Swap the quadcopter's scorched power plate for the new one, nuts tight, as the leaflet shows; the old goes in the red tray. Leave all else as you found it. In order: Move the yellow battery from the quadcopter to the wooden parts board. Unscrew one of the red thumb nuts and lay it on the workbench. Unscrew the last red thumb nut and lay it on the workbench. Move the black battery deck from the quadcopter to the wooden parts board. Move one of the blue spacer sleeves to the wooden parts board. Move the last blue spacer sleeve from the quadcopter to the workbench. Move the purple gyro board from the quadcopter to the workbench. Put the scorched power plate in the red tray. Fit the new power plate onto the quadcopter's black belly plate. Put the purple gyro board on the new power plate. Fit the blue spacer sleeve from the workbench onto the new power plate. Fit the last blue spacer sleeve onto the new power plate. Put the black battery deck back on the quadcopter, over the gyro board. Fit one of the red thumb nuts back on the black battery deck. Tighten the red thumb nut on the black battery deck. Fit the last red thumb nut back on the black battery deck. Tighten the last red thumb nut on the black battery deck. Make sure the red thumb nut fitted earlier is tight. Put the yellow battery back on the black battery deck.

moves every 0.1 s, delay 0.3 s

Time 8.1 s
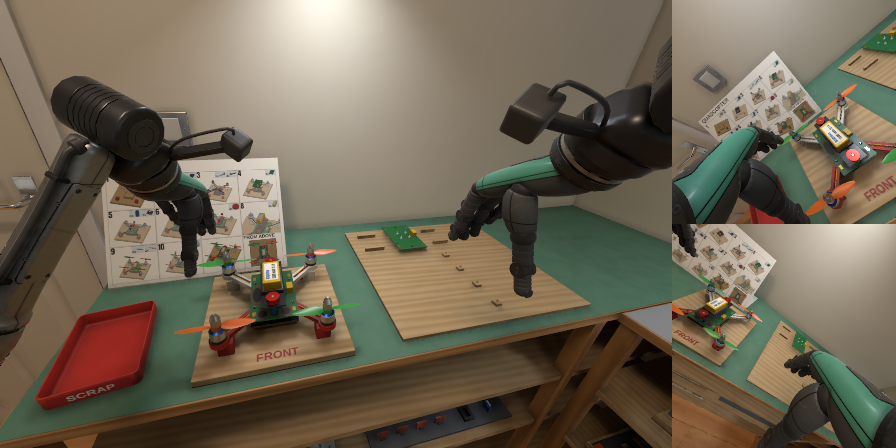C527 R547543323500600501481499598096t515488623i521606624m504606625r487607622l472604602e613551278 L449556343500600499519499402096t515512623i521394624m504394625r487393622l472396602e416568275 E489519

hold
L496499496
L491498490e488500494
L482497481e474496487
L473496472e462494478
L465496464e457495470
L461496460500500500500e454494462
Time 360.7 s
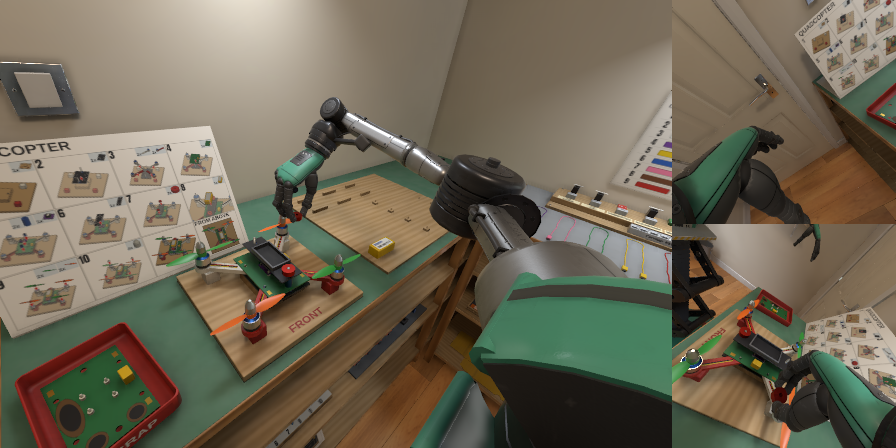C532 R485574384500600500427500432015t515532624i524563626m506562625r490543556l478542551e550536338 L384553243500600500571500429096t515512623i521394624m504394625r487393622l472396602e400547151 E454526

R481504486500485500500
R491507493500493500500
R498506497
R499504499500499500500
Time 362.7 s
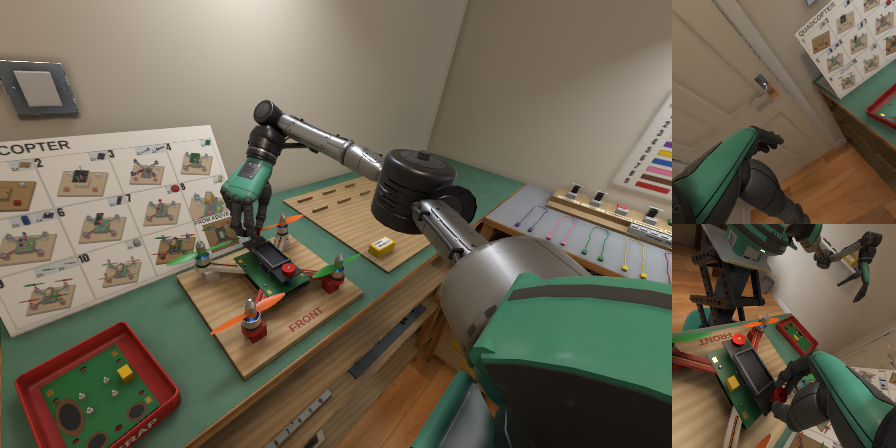C532 R466578371500600500465500406015t515532624i524563626m506562625r490543556l478542551e530536338 L384553243500600500571500429096t515512623i521394624m504394625r487393622l472396602e400547151 E454526

R500503500
R500503500
hold
hold
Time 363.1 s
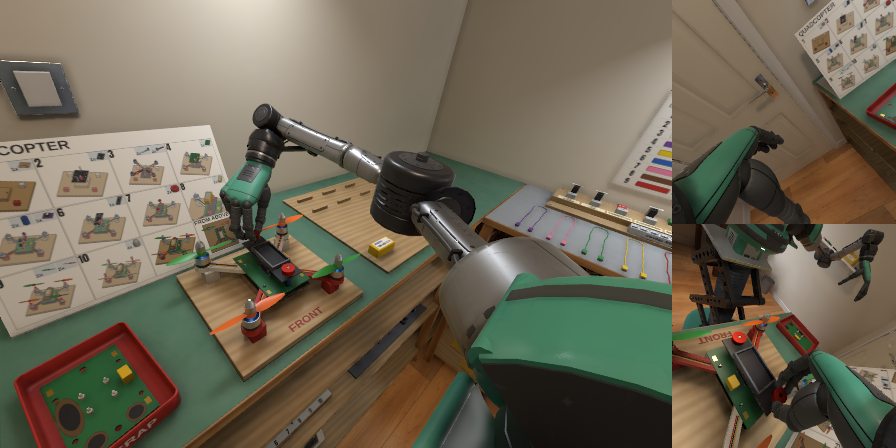C532 R466580371500600500465500406016t515532624i524563626m506562625r490543556l478542551e530537338 L384553243500600500570500429096t515512623i521394624m504394625r487393622l472396602e400547151 E454526

hold
R500501500
R500503500
R500503500
R500502499500501500500
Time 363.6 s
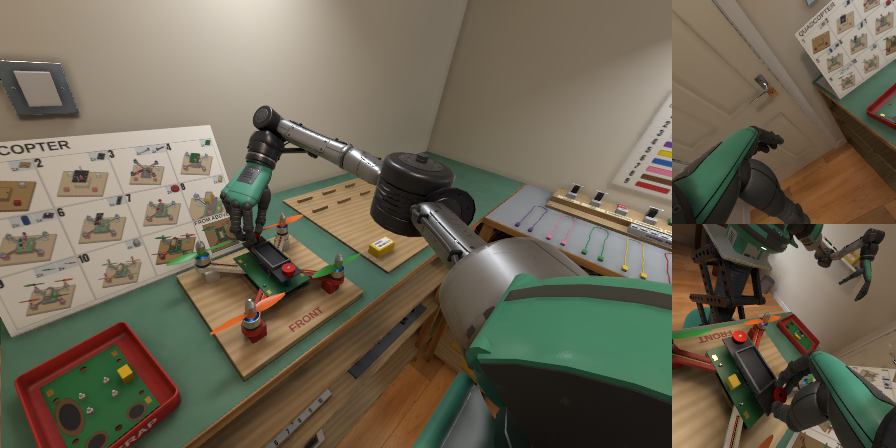C532 R466580371500600500465500406016t515532624i524563626m506562625r490543556l478542551e530537338 L384553243500600500570500429096t515512623i521394624m504394625r487393622l472396602e400547151 E454526

R500502499500507500500
R500502500499514500500
R500502500500524500500
R500502500500534499500e542499501
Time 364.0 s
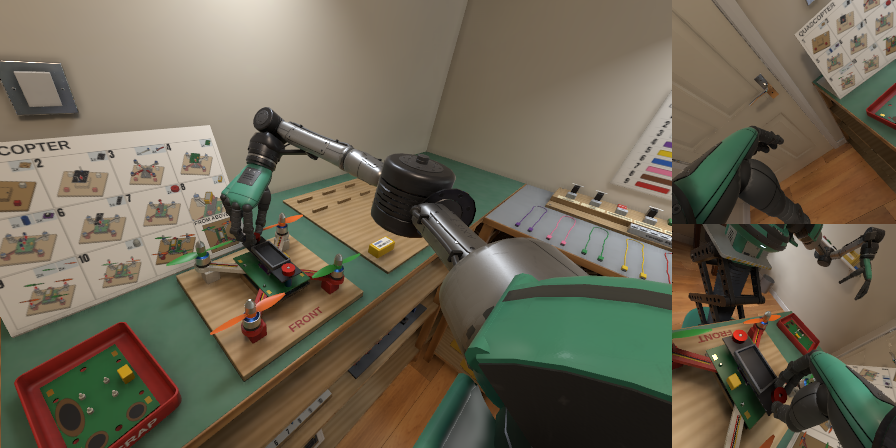C532 R466581371499600500463500407016t515531624i524562626m506561625r490543556l478542551e530537338 L384553243500600500570500429096t515512623i521394624m504394625r487393622l472396602e400547151 E454526

R500502500500544499500
R500502500500551500500
R500501500500554500500
R500501500500554500500
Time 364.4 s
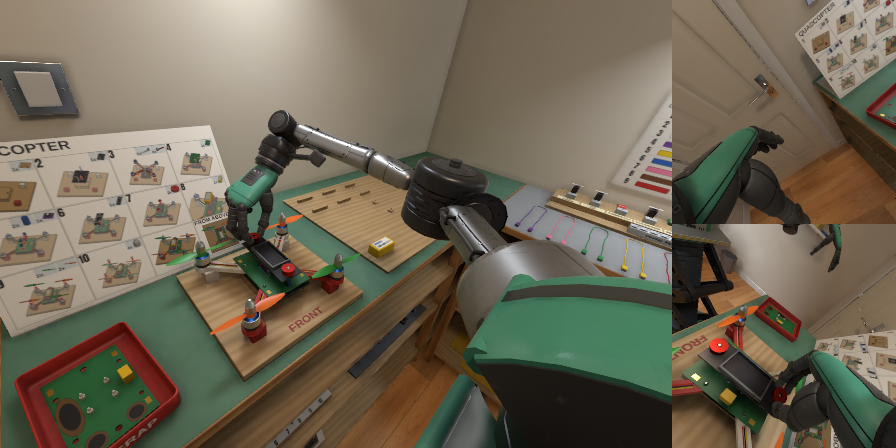C532 R466581371500600500430500428015t515531624i524562626m506561625r490543556l478542551e541538339 L384553243500600500570500429096t515512623i521394624m504394625r487393622l472396602e400547151 E454526

R500502500500551501500e534493490
R500502500500548501500
R500501500500547500500
R500502500500547500500
